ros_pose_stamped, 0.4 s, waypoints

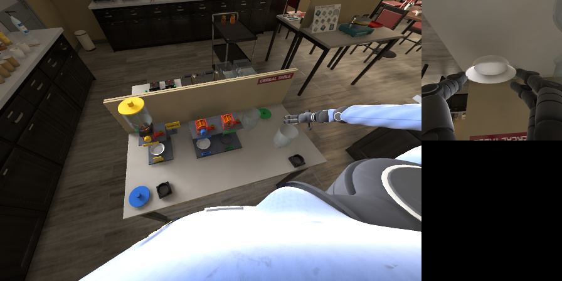R 673 -816 122, 65 5 -76, 4 99 10, 94, tips 0 -63 176, 15 58 178, -15 51 178. Base. Head -15 56. Camera 122 -30 929, 54 -14 -83, -26 -97 -1
pose: {position: {x: 0.6728, y: -0.8158, z: 0.1224}, orientation: {x: 0.035, y: 0.938, z: 0.038, w: 0.343}}
gripper: {position: 0.0943}
thumb: {thumb_x: 0.0000, thumb_y: -0.0625, thumb_z: 0.1763}
index: {index_x: 0.0152, index_y: 0.0576, index_z: 0.1780}
middle: {middle_x: -0.0152, middle_y: 0.0510, middle_z: 0.1780}
base: {forward: 0.0000, left: 0.0000, turn_left: 0.000}
head: {pan: -0.261, tilt: 0.977}

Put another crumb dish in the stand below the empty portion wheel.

pose: {position: {x: 0.6767, y: -0.7610, z: 0.1985}, orientation: {x: -0.045, y: 0.963, z: 0.099, w: 0.247}}
gripper: {position: 0.0793}
thumb: {thumb_x: 0.0000, thumb_y: -0.0595, thumb_z: 0.1765}
index: {index_x: 0.0152, index_y: 0.0518, index_z: 0.1781}
middle: {middle_x: -0.0152, middle_y: 0.0515, middle_z: 0.1781}
base: {forward: -0.0001, left: 0.0000, turn_left: 0.000}
